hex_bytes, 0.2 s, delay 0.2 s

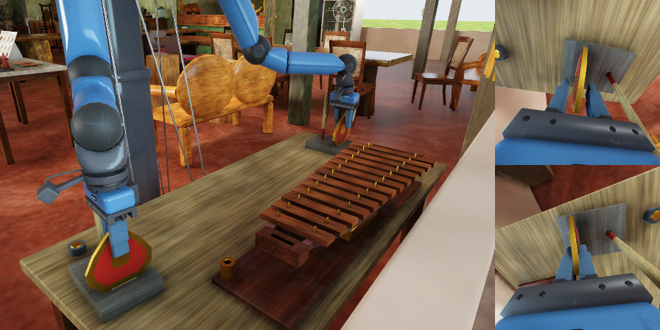R -230 389 530, 0 100 -1, -68 0 73, 12. L 367 392 1310, 9 99 11, -76 0 65, 34. Base. Camera 503, 0 40 92, 100 -1 0

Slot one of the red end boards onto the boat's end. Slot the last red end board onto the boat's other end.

800800800800800800FF2800800800800800800FF5800800800
